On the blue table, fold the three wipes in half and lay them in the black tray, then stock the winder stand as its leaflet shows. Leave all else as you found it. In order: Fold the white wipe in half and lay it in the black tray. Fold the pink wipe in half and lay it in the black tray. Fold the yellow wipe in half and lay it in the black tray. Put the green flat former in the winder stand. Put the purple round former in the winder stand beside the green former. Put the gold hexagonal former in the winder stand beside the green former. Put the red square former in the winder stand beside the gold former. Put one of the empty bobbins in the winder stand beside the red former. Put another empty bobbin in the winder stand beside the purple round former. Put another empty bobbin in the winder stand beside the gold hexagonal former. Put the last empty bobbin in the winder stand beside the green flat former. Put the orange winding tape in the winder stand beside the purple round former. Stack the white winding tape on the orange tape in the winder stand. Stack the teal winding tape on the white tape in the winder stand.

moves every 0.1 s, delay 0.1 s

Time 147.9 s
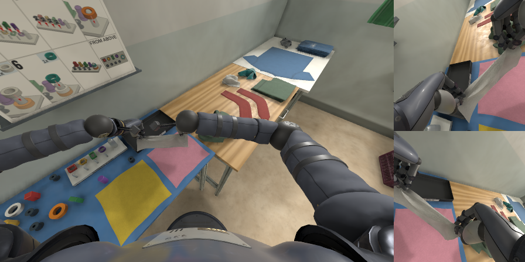C553 R482627337495600499483500599000t517546621i522559626m504557625r488552621l473554609e570589305 L435631335506600498483499401000t512456621i522449626m503444626r487453622l472451609e367567260 E500552

B522500500
B509500501
B501500509
B499500522
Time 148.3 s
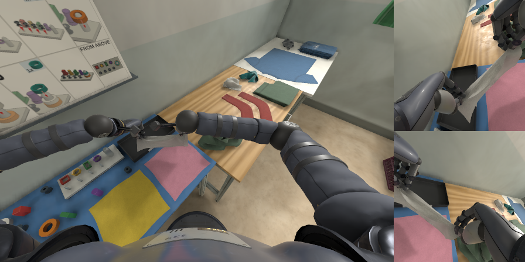C553 R482628337495600499483500599000t517546621i522559626m504557625r488552621l473554609e570588304 L435631335506600498483499401000t512456621i522449626m503444626r487453622l472451609e367567259 E500552

R499499499 B500500537
L498501501 B500500550
R498501501500499500500 B500500560
L498500499 B500500566
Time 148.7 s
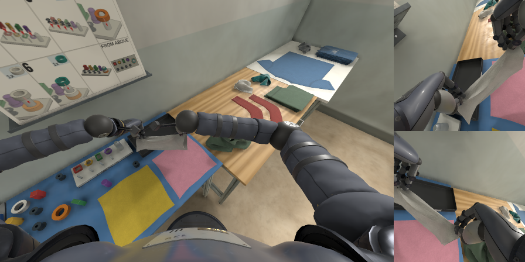C553 R482627337495600499483500599000t517546621i522559626m504557625r488552621l473554609e569589305 L435631335505600498483499401000t512456621i522449626m503444626r487453622l472451609e367567260 E500552

R500499498 B500500570
R500499499 B500500570
B500500567
B500500560
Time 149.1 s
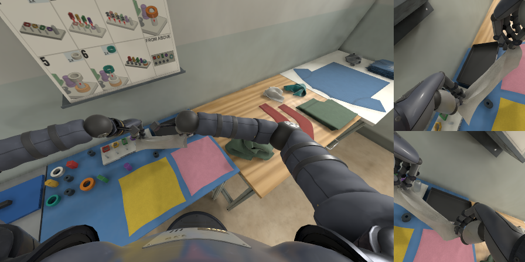C552 R482627337495600499482500598000t517546621i522559626m504557625r488551621l473554609e570589306 L435631336506600499483500401000t512456621i522449626m503444626r487453622l472451609e367567260 E500552

B500500551
Rm500491497 B500500539
R502500500 B500500525
Ri498482493l500499500 L502500500 B500500510
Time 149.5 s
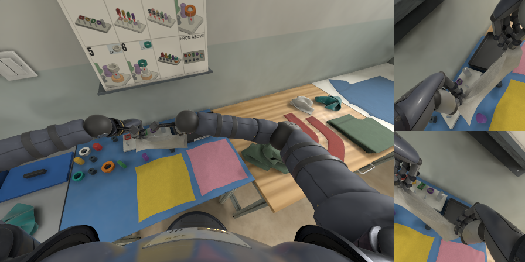C552 R482627337495600499482500598000t517546621i522559626m504556625r488551621l473554609e570589306 L435631335506600499483500401000t512456621i522449626m503444626r487453622l472451609e367567260 E500552

R503500501t502521490m501492496r500499500 L503500501
Rm501492496
Rt502522489i499481493l500499500
Rm500491496r500499500
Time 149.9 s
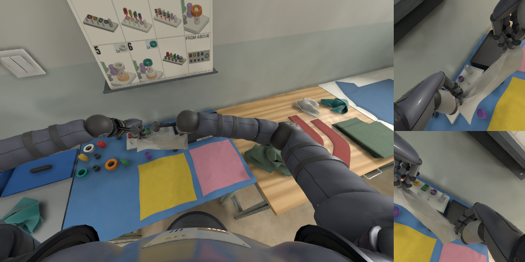C553 R482627337495600499482500598000t517546622i521559626m504555625r488551621l473553609e570589306 L435631335506600499483499402000t512456621i522449626m503444626r487453622l472451609e367567260 E500552

Ri499480492l500499500
Rm500491496r500499500l500499500
Rt502523488
hold
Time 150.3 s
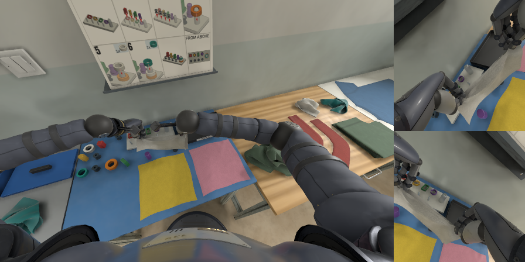C552 R482627337495600499482500598000t516546622i520558626m504555625r488550621l472552609e570589306 L435631336506600499483500401000t512456621i522449626m503444626r487453622l472451609e367567261 E500552

hold
hold
hold
hold
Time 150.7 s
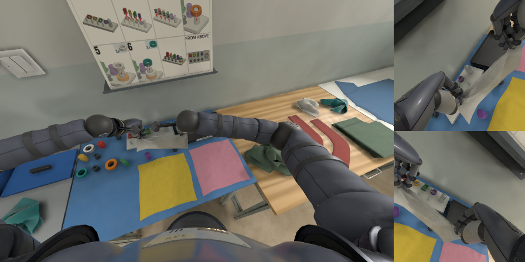C552 R482627337495600499482500598000t516546622i520558626m504555625r488550621l472551609e570589306 L435631336506600499483500401000t512456621i522449626m503444626r487453622l472451609e367567261 E500552

hold
hold
R505500503501499500500 L505500502501499500500
R511500508502498500500 L512500505502498500500
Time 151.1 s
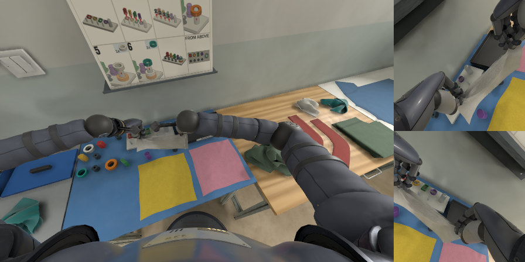C552 R482627337495600499482500598000t516546622i520558626m504555625r488550621l472551609e570589306 L435631336506600499483500401000t512456621i522449626m503444626r487453622l472451609e367567261 E500552

R517499512503497501500 L518499508504497501500
R521499514504496501500 L522499510504496501500
R523500515505496501500 L523499510504496501500
R522500515505496501500 L522499510505496501500
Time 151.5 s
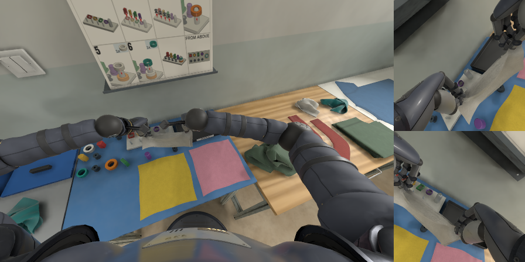C552 R489627342494600503478495597000t516546622i520558626m504555625r488550621l472551609e578588304 L442631339505600503487504401000t512456621i522449626m503444626r487453622l472451609e371570267 E500552

R521499515504496501500 L522500509505495501500
R522499515504496501500 L522500509505495501500
R522500516505495501500e523493492 L523499510505496501500
R522500516505495501500 L523499511505496501500
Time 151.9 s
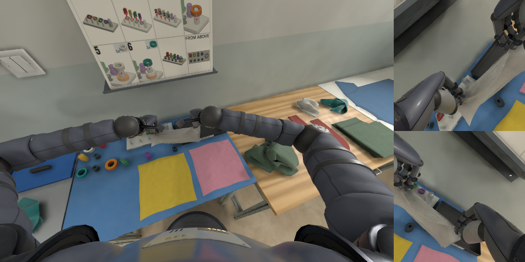C552 R499627349492599510472488595000t516546622i520558626m504554625r488550621l472551609e588587301 L452630344503599511494511401000t512456621i522449626m503444626r487453622l472451609e377576276 E500552

R522499515505496501500m501491496 L523500510504496501500e520509521
R522499515504496501500 L523500509504496501500e521508521
R522499516504496500500r500499500 L522499510505495501500
R522499516505496500500 L522499510505495501500
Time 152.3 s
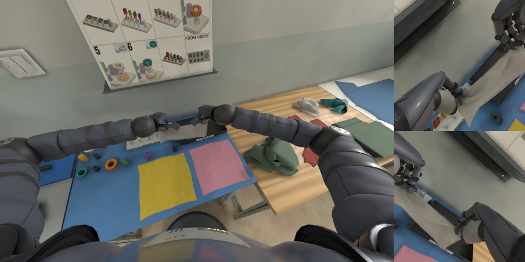C552 R508627356490598516465481592000t516546622i520558626m504554626r488550621l472551609e597584297 L462630349501598518500518402000t512456621i522449626m503444626r487453622l472451609e386580285 E500552

R521500515505496501500 L522500510505496501500
R521500515504496501500 L522500510505496501500
R520500516504496501500 L520500511505496501500
R519500517505496501500 L519501512504496501500
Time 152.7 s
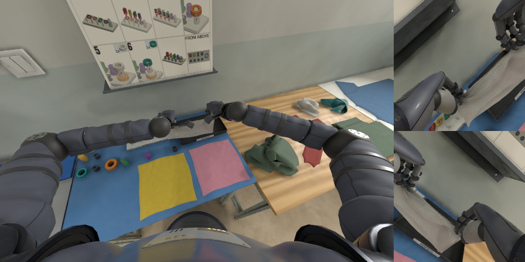C552 R518627364488597522460475588000t516546622i520558626m504554626r488549621l472551609e604583293 L472630353498597525507525403000t512456621i522449626m503444626r487453622l472451609e397585293 E500552

R516501517505496501500 L517502513504496501500e523504513
R514502517505496501500 L515501513505496501500e521502511
R511502519505497501500 L511501515505497501500
R508502520505498502500 L508503516505498502500
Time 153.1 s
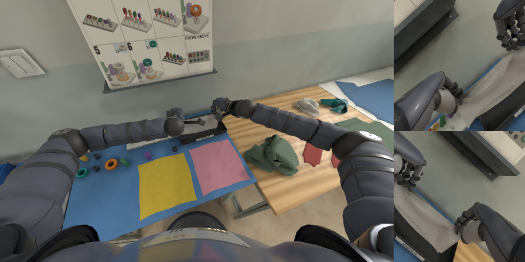C552 R525627372485595528454468583000t516546622i520558626m504554626r488549621l472551609e608581290 L479630360495595531512532406000t512456621i522449626m503444626r487453622l472451609e407587298 E500552

R504504520505499502500 L504504518506499502500
R501504522506500502500 L501505520506500502500
R498505523506500502500 L498505521506500502500
R497505523506500502500e487506508 L496505522506500501500
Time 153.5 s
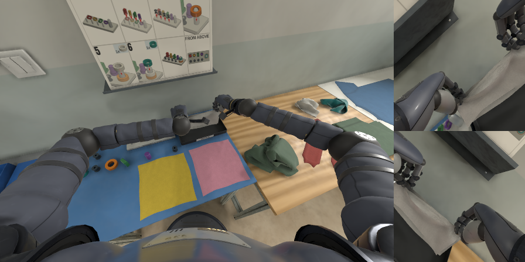C552 R527629381482592535454460579000t516546622i520558626m504554626r488549621l472551609e606583291 L482632368492592539513540409000t512456621i522449626m503444626r487453622l472451609e412589300 E500552

R496505524506501502500 L495506523506500501500e505499503
R495505524506501502500 L495506523506500502500
R494505524506500502500 L494505523506500502500
R494505524505500501500 L494506522505500502500
